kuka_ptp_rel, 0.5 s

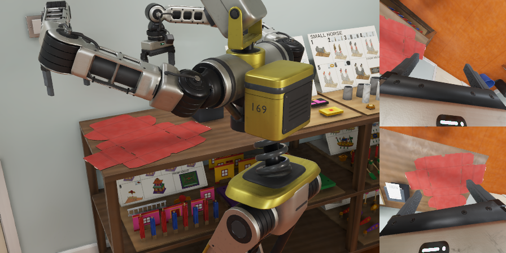R joints 106 23 -90 84 -76 98 -119, 475 -81 296, 0 0 -100, 0 100 0, 110. L joints 131 51 -116 89 115 -98 35, 454 294 348, 0 0 -100, 0 100 0, 110. Torso joints 393. Base. Camera -652 938 718, 64 -66 -38, -73 -68 -4

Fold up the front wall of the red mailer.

R: PTP_REL {A1 -0.01, A2 -0.11, A3 0.01, A4 0.02, A5 -0.01, A6 -0.05, A7 0.13}
L: PTP_REL {A1 0.08, A2 0.33, A3 -0.01, A4 0.24, A5 -0.13, A6 -0.05, A7 -0.05}
SET_base({forward 39.2, left -2.2, turn_left -5.84})
